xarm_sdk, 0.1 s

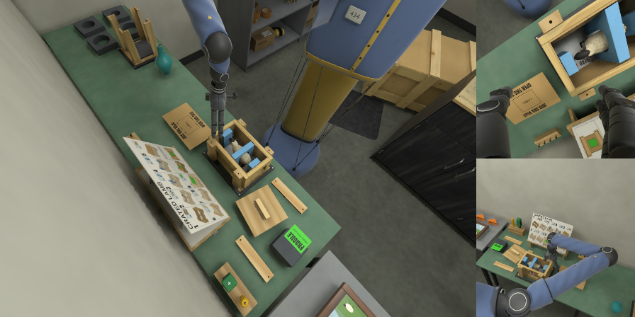R 621 -408 233, 10 -4 -99, 82 56 6, 152, tips 0 -92 177, 15 89 178, -15 89 178. Base. Camera 1121 -84 1059, -40 -15 -90, -47 88 6
arm.set_servo_cartesian([620.8, -407.5, 233.5, 176.5, 5.1, 124.0])
arm.set_gripper_position(850)
arm.move_thumb(0.0, -91.9, 176.7)
arm.move_index(15.2, 89.3, 178.3)
arm.move_middle(-15.2, 89.0, 178.2)
base.move(0.0, 0.0, 0.0)

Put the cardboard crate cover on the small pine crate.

arm.set_servo_cartesian([618.6, -433.1, 232.2, 176.6, 11.6, 140.0])
arm.move_thumb(0.0, -93.1, 176.1)
arm.move_index(15.2, 90.0, 178.0)
arm.move_middle(-15.2, 90.4, 177.8)
base.move(0.0, 0.1, 0.0)
